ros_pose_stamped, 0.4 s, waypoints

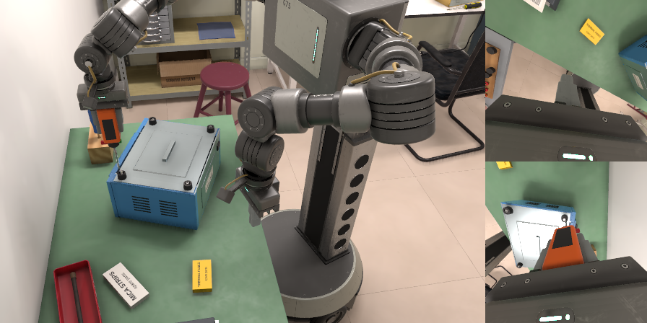R 659 -54 322, 0 0 -100, 94 -34 0, 42. L 470 351 271, 0 0 -100, -5 -100 0, 0. Base. Camera 838 907 1040, -38 -64 -67, -87 50 2
right_pose: {position: {x: 0.6588, y: -0.0535, z: 0.3223}, orientation: {x: 0.818, y: 0.575, z: -0.001, w: 0.001}}
right_gripper: {position: 0.0419}
left_pose: {position: {x: 0.4700, y: 0.3510, z: 0.2709}, orientation: {x: 1.000, y: -0.026, z: 0.001, w: 0.002}}
left_gripper: {position: 0.0000}
base: {forward: 0.0000, left: 0.0000, turn_left: 0.000}

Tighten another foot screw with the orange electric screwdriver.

right_pose: {position: {x: 0.6572, y: -0.0499, z: 0.3245}, orientation: {x: 0.818, y: 0.575, z: 0.000, w: 0.001}}
right_gripper: {position: 0.0319}
left_pose: {position: {x: 0.4698, y: 0.3506, z: 0.2711}, orientation: {x: 1.000, y: -0.026, z: 0.002, w: 0.002}}
base: {forward: -0.0001, left: 0.0000, turn_left: 0.000}
